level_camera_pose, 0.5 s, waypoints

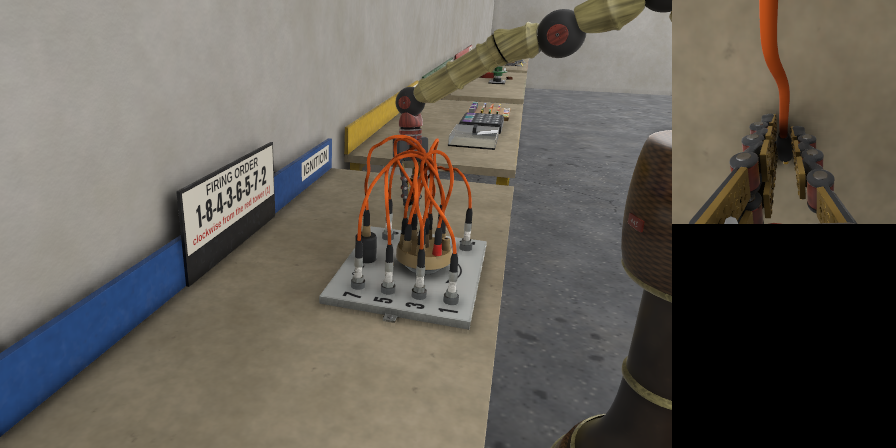R 220 534 1533, 4 99 -13, -95 0 -31, 13. Base. Camera 572, 0 37 93, 100 -1 0
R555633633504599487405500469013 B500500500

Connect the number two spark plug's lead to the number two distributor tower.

R556625632504599488404500472000
